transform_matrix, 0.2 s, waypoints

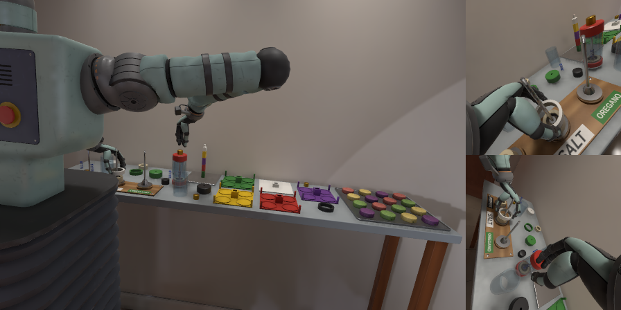R 369 -255 1046, 0 0 -100, 77 64 0, 16, tips 13 25 104, 20 54 105, 5 54 105. L 377 3 916, -6 -34 -94, -99 17 0, 51, tips 13 -8 105, 20 -72 105, 6 -73 105. Base. Camera -522 -515 1244, 97 9 -24, 11 -99 8
right matrix: -0.641 0.768 -0.004 0.369 0.768 0.641 0.002 -0.255 0.004 -0.001 -1.000 1.046; gripper: 0.016; thumb: 0.013 0.025 0.104; index: 0.020 0.054 0.105; middle: 0.005 0.054 0.105
left matrix: -0.160 -0.985 -0.057 0.377 -0.927 0.170 -0.336 0.003 0.340 -0.001 -0.940 0.916; gripper: 0.051; thumb: 0.013 -0.008 0.105; index: 0.020 -0.072 0.105; middle: 0.006 -0.073 0.105
base: 0.000 0.000 0.000

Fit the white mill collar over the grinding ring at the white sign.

right matrix: -0.641 0.768 -0.004 0.369 0.768 0.641 0.002 -0.256 0.004 -0.002 -1.000 1.046; thumb: 0.013 0.026 0.104; index: 0.020 0.053 0.105; middle: 0.005 0.055 0.105
left matrix: -0.160 -0.986 -0.056 0.377 -0.926 0.169 -0.336 0.002 0.341 -0.002 -0.940 0.898; gripper: 0.036; thumb: 0.013 -0.016 0.104; index: 0.020 -0.069 0.105; middle: 0.006 -0.071 0.105
